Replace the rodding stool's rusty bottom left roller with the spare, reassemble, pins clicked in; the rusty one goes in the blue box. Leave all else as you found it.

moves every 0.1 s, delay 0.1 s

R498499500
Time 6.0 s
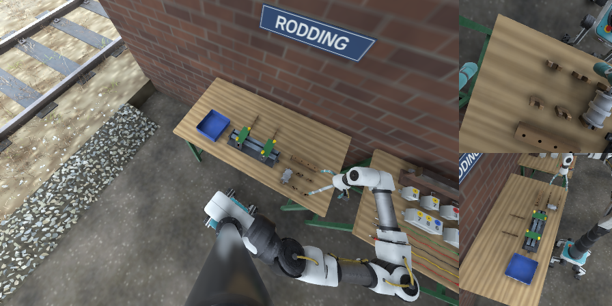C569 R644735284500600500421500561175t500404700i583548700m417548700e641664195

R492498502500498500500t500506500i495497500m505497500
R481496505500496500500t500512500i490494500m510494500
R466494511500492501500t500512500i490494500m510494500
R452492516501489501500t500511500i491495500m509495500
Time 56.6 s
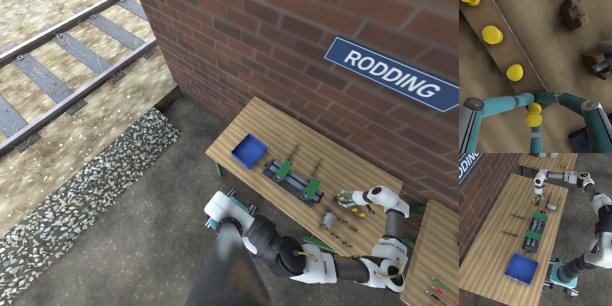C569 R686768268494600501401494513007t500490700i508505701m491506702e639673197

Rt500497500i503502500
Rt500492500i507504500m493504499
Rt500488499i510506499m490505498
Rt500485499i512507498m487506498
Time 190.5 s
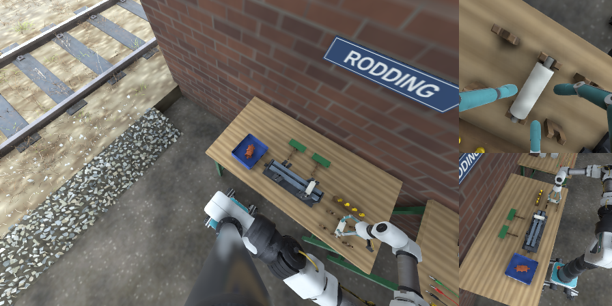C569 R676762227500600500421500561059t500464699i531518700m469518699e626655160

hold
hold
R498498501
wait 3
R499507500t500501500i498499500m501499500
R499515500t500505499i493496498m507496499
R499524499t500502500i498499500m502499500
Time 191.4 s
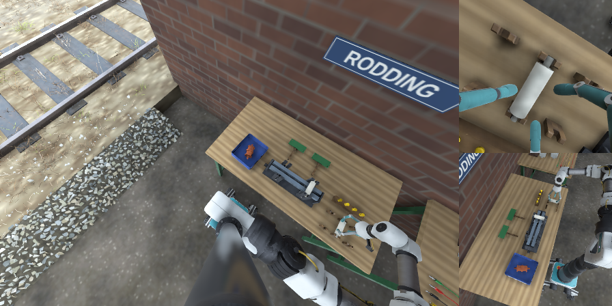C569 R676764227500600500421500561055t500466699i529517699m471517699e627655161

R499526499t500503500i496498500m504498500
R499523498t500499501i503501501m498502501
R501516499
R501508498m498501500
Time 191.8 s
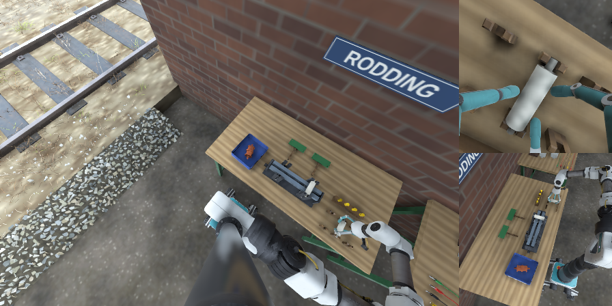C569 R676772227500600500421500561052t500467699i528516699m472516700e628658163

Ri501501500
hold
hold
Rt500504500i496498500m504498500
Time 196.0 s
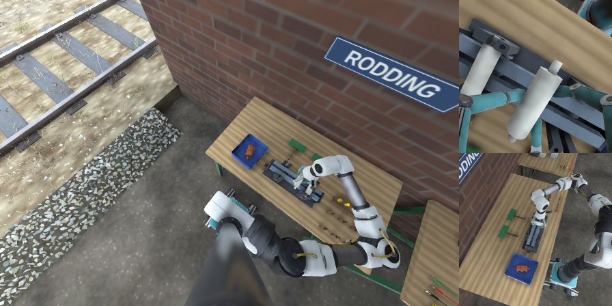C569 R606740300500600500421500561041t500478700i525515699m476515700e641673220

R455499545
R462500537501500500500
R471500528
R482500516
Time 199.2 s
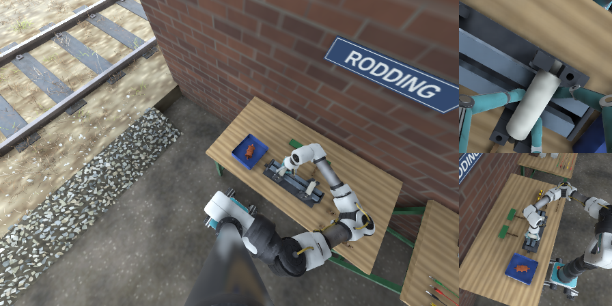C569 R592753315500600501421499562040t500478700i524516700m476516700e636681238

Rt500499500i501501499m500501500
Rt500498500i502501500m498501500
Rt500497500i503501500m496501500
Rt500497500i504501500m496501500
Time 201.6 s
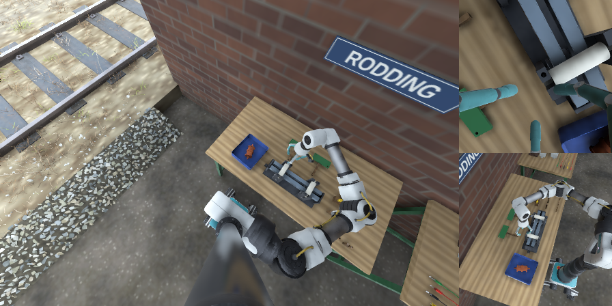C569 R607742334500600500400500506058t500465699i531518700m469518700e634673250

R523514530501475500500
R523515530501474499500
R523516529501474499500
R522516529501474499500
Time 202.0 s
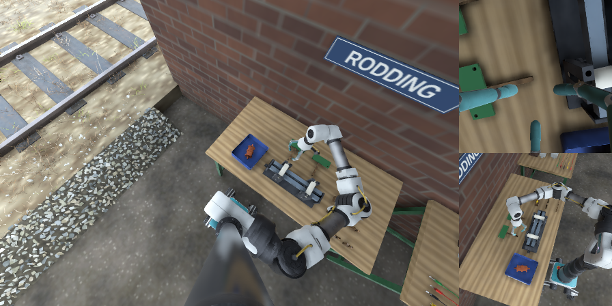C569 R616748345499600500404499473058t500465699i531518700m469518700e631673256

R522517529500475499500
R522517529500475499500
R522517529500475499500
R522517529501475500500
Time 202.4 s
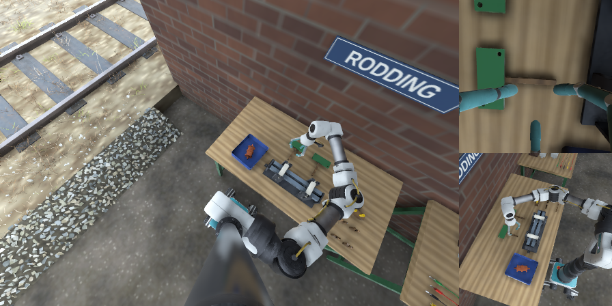C569 R623753354500600499413499450058t500465699i531518700m469518700e625674265

R522517528501475500500
R522517528501475499500
R519515525501478499500
R515512520501482499500
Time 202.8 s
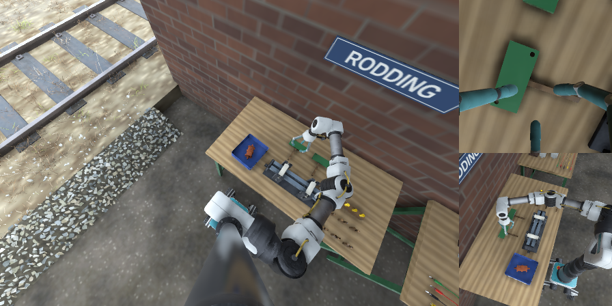C569 R630759363499600499431499428058t500465699i531518700m469518700e617674276

R509507513501488499500
R505503506501493499500
R501500502
hold
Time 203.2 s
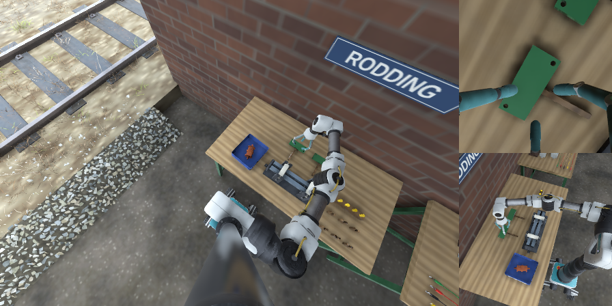C569 R633761366499600500439500421058t500465699i531518700m469518700e613674280

hold
hold
R498500499t500494500i505503500m495503500
R499501499t500489500i510506500m490505500
R498503499t500484500i514508500m486508500
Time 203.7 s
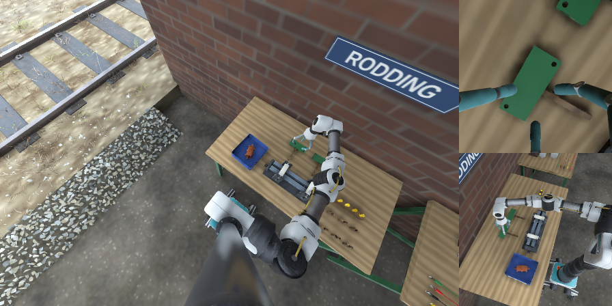C569 R634762367500600500439500421068t500459699i535520700m465520700e613674280

R498503499t500488500i511506500m489506500
R498503499t500493500
R498503499
R498503499
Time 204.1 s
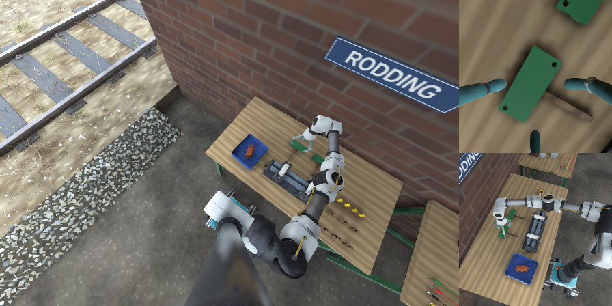C569 R634763367500600500439500421092t500447699i545526700m454526700e612675280

R498504500
R498510499
R498516499
R499523499
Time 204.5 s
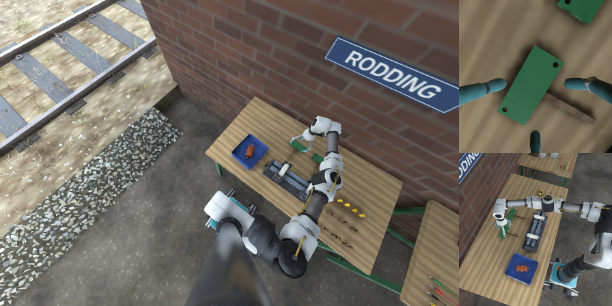C569 R633766367500600500439500421093t500447699i546526700m454526700e611677281

R499525499
R498522499
R498516499
R498508499
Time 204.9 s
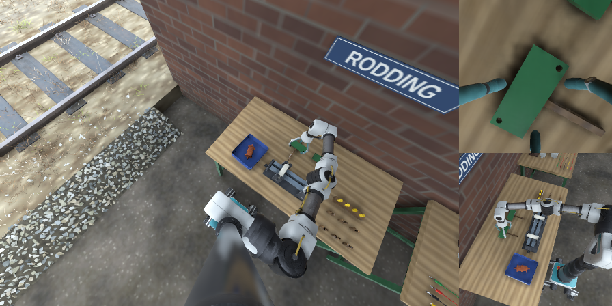C569 R634774367499600500439500421093t500447699i546526700m454526700e607680283

hold
hold
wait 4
R498498498
hold
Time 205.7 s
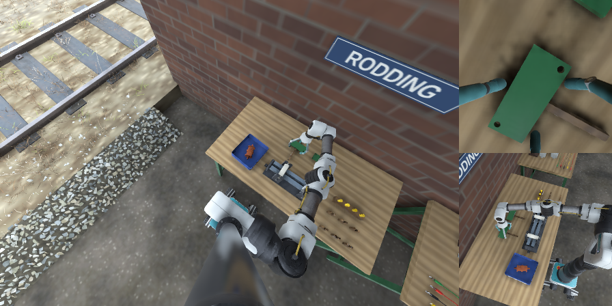C569 R633775367500600500439500421093t500447699i546526700m454526700e606680284

hold
R498498498
hold
hold
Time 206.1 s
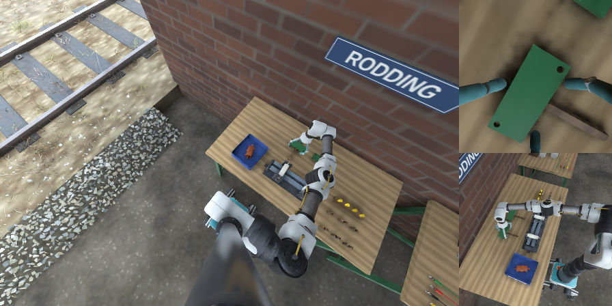C569 R634775367500600500439500421093t500447699i546526700m454526700e607680283

Rt500513500i489494500m511494500
R498498499t500522500i481489500m519489500
hold
Rt500524499i489493500m512493500
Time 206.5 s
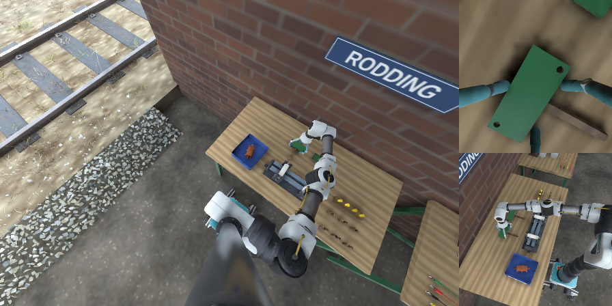C569 R634775366500600500439500421067t500457700i532522700m468522700e607680283

Rt500528497i487487498m513488498
Rt500531495i484482497m516482496
Rt500534492i481476494m518476493
Ri481470492m517471492
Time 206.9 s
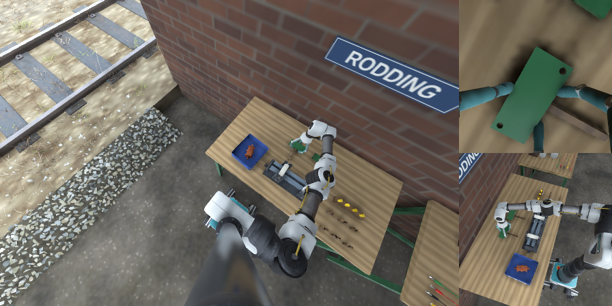C569 R634775367500600500439500421062t500459701i528522701m472522701e607680283

Ri484467491m515468491
Ri486465491m515465491
hold
hold
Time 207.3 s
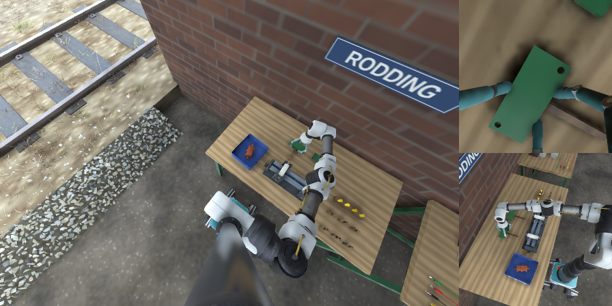C569 R634775367500600500439500421059t500454701i526516700m474516700e607680283

hold
R498493499500503500500
R498487498500505500500
R495479495500510500500
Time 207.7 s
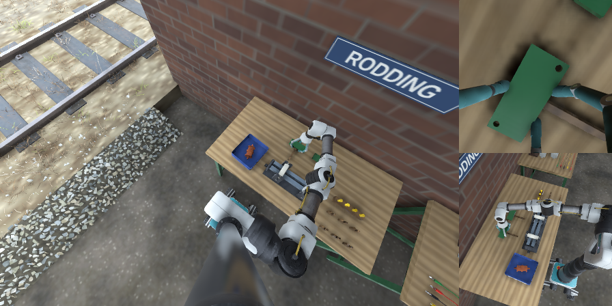C569 R633774366500600500437500422059t500453701i526515700m474515700e608680282

R491471490500515500500
R485466484500520500500
R481466479500522500500
R479467476500523500500
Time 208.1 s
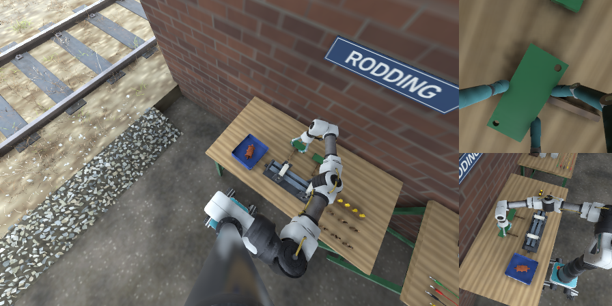C569 R631767363500600500425500434059t500453701i526515700m474515700e617677274

R478468475500523500500
R477469474499524500500
R476469474500524500500
R476469474500524501500
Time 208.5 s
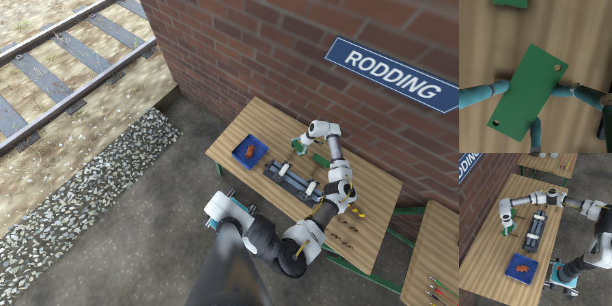C569 R624757355500600500410500456059t500453701i526515700m474515700e625675265

R477469474500524501500
R477470474499523501500
R476471474499523500500
R476473474499523500500
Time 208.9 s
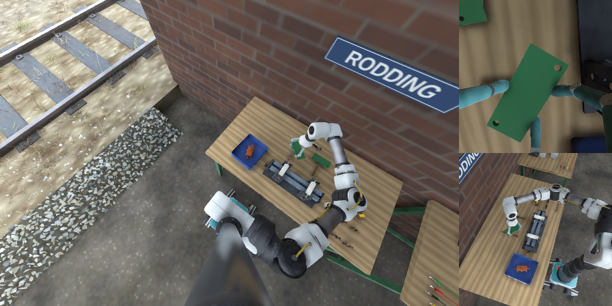C569 R616748347500600500402500482059t500453701i526515700m474515700e630672257

R475475473500524500500
R473481471499524500500
R472487469499524500500
R471493468499524500500
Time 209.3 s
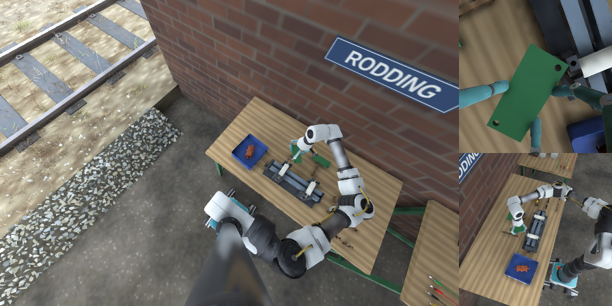C569 R608741338500600500400500509059t500453701i526515700m474515700e633672251

R471496467500524500500
R470497467500523500500
R470498467500523500500
R471499469499523500500
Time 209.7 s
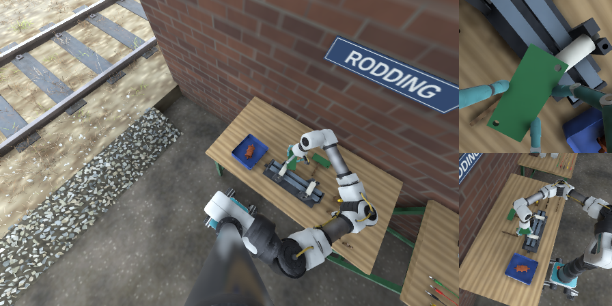C569 R599740327500600501407500536059t500453701i526515700m474515700e636674245

R473501471499522500500
R478503476499518500500
R484504483499514500500e503503490
R490503490
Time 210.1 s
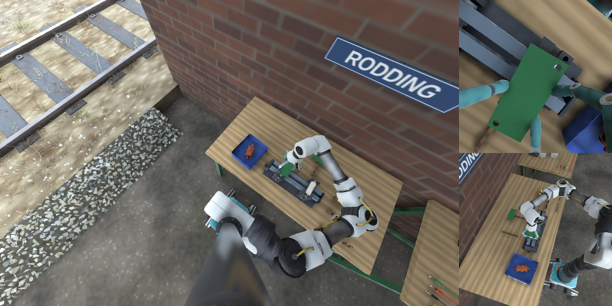C569 R591741318500600500419500558059t500453701i526515700m474515700e636676242

R495501495500504500500
R497498499
hold
R498497500499500500500
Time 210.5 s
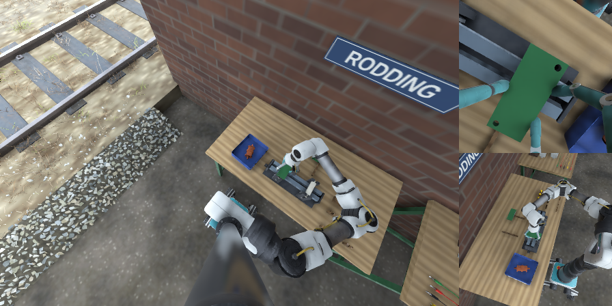C569 R590742316500600500421500561059t500453701i526515700m474515700e636676241

hold
hold
hold
hold
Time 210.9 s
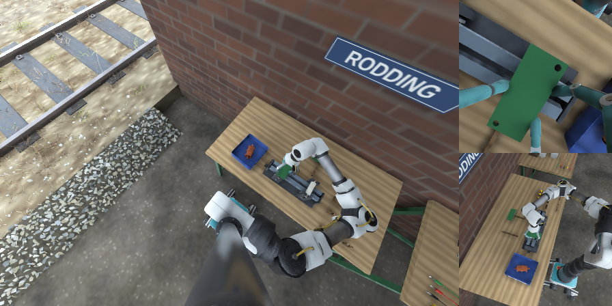C569 R590742316500600500421500561059t500453701i526515700m474515700e636676242

hold
R499498501
hold
hold
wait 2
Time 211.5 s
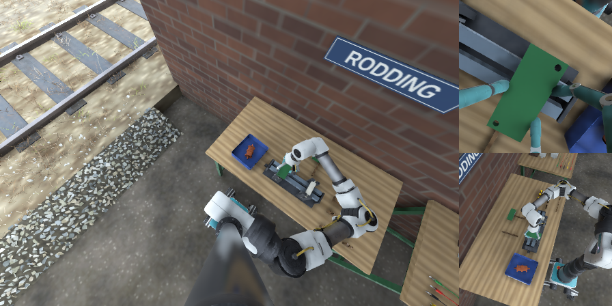C569 R590742317500600500421500561059t500453701i526515700m474515700e636676242

R497502500500501498500
R497506500
R497508500
R498507500
R498504500500500499500
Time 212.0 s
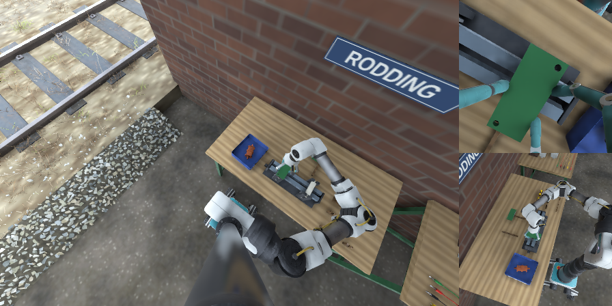C569 R589745317501600500421501562059t500453701i526515700m474515700e636677242

hold
hold
hold
hold
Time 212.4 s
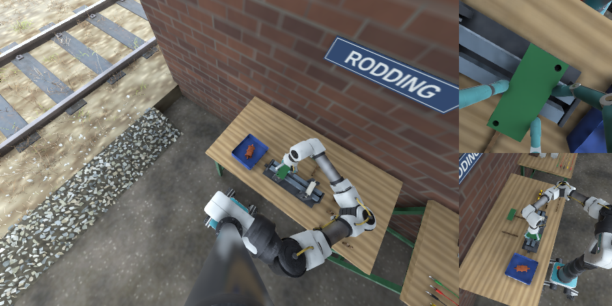C569 R589746317502600500421502562059t500453701i526515700m474515700e636678243

R500497499
hold
hold
R499499499
hold
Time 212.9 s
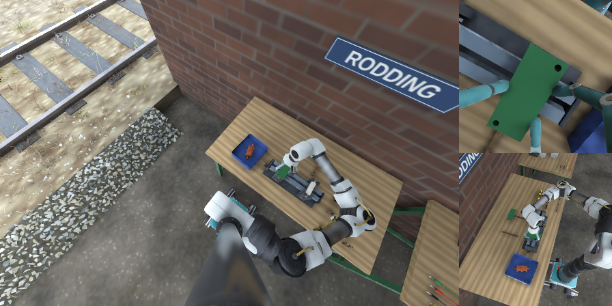C569 R590746317502600500421502562059t500453701i526515700m474515700e636677242

hold
R498500500t500531495i501501500m499500500
Rt500510499i500501500
Rt500499500i500499500m500499500
Rt500494501i501495500m500495500
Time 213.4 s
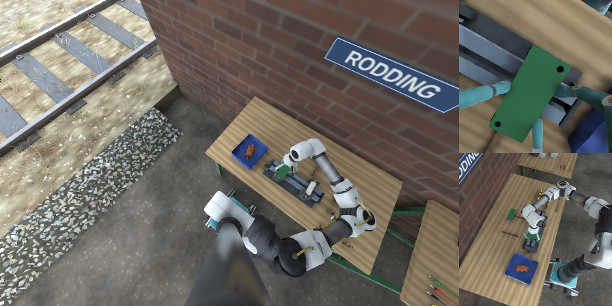C569 R590746317502600500421502562062t500456701i527521700m473521700e636678243

Rt500495500m499496500
Rt500497500i502498500m498499500
Rt500494499i507502499m493502499
Rt500490499i518508499m482508499
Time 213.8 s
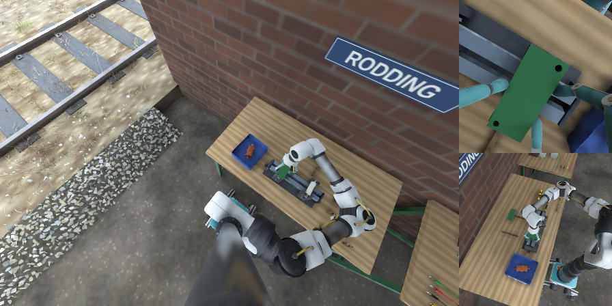C569 R590746317502600500421502562065t500449701i528517700m472518700e636678243

Rt500488499i524512499m478511499
Rt500493499i514508500m486508500
R499497500t500499499i504503500m495503500
R499487500t500503499
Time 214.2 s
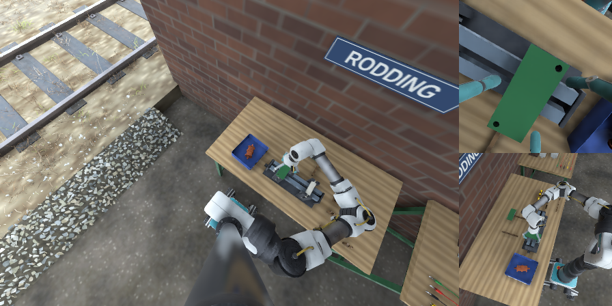C569 R590746317502600500421502562104t500438700i550528700m452528699e636678243

R499475500500499500500t500504500
R503468501500494500500t500504500
R510468502500488500500t500504500
R523477505500482500500t500503500
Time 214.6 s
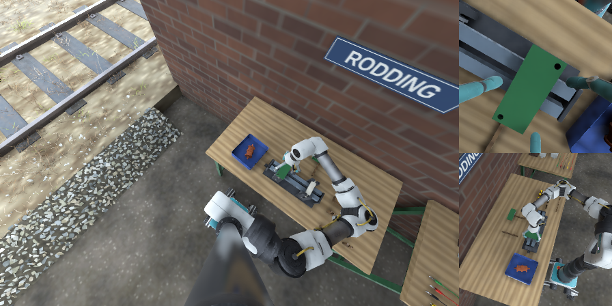C569 R591738317502600500418502557099t500443700i548527700m452528699e637674243

R534488508500478500500
R542497510500476500500
R547502511500476500500
R548504512500476500500
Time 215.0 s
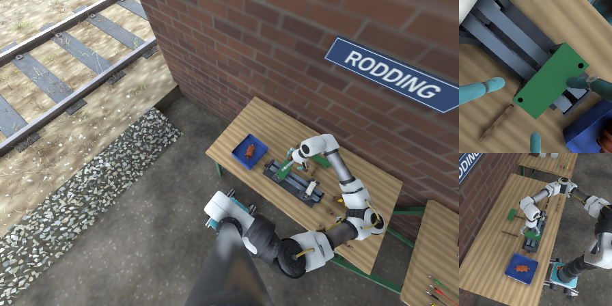C569 R602735320501600500407501537098t500445700i548527700m452528699e639671239

R548505512500475500500
R548505512500475500500
R547507511500475500500
R547509511500476499500
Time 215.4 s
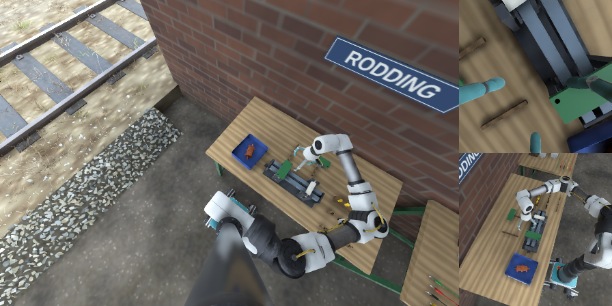C569 R621737324500600500400500506098t500445700i548527700m452528699e639669238

R546511511500476499500
R545514511500476499500
R545516510500475500500
R544519510501475500500
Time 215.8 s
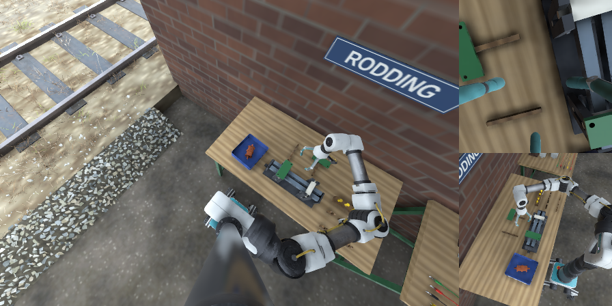C569 R636742328500600499402500478098t500445700i548527700m452528699e639670239

R544520510501475500500
R543522510501475499500
R542522510500476499500
R542523510500476499500
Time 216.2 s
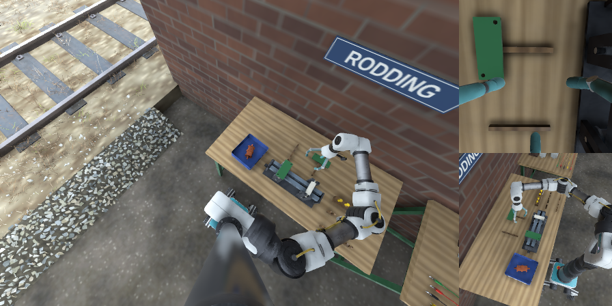C569 R649749331500600500411500455098t500445700i548527700m452528699e637671244

R542523510500476499500
R542522510501476499500
R540521509501477499500
R533517508501481499500
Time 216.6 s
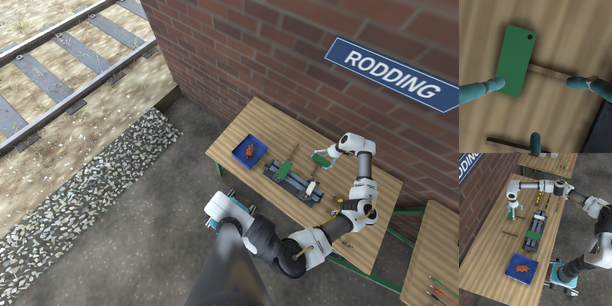C569 R664757335499600500426499432098t500445700i548527700m452528699e633673252

R524513505500485499500
R513506503500491499500
R505502501
hold
